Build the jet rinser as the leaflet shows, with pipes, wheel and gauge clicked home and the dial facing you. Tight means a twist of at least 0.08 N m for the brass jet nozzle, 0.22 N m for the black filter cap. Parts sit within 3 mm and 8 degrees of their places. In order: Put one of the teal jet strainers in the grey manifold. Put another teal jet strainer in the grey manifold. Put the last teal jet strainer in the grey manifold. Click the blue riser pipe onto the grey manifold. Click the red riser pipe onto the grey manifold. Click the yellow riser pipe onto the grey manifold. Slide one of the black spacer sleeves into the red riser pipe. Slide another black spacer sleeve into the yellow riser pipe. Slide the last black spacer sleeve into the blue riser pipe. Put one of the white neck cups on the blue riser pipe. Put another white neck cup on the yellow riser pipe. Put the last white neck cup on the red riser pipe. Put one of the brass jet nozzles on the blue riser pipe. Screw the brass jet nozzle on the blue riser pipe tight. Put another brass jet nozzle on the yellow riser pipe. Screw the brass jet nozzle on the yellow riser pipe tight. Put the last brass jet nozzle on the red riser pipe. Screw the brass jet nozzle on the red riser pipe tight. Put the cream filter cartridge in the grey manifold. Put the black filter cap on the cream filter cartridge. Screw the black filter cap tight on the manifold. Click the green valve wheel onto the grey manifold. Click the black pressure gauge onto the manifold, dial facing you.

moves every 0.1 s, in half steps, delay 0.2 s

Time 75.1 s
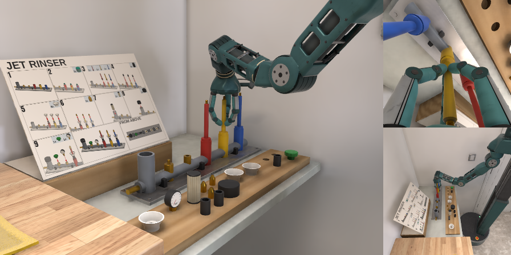C514 R532567541499600498472498404007t500491651i510506651m487507651e567521473

R500498500500498500500t500499500i501500500m499501500
R500498500500498500500t500499499i501500499m499501499
R500494500t500493499i504502499m496503499
R500474500500500500500t500490500i507504500m494504500
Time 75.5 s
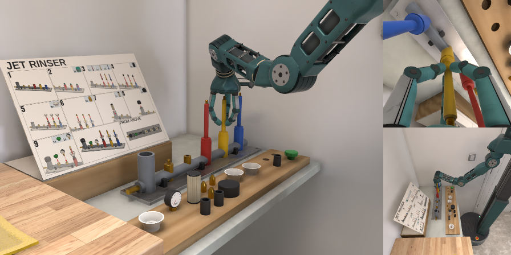C514 R532566541499600498473498404012t500488651i513507652m485509652e567521474

R500448500500504500500t500491502i507504501m495503501
R500420500i504503501m498501501
R502404499t500498501
R502408496
